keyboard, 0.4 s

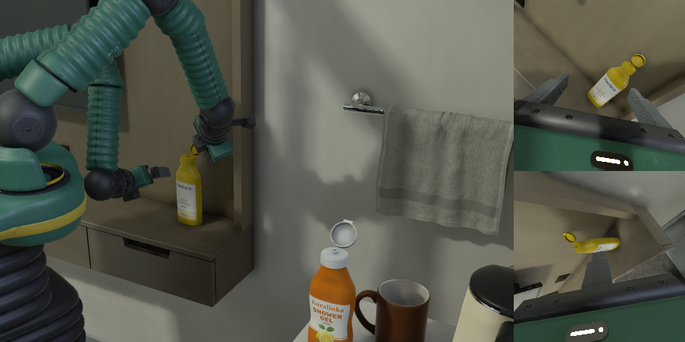R -113 543 1494, -12 65 75, 46 71 -54, 0. L -285 625 1540, 19 33 92, 92 -38 -6, 110. Base. Camera 1540, 0 36 93, 100 0 0

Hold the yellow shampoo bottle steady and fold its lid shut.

R> a8 f17 w53 i6 e1 j2 L> d12 f31 w26 i7 e13 j8
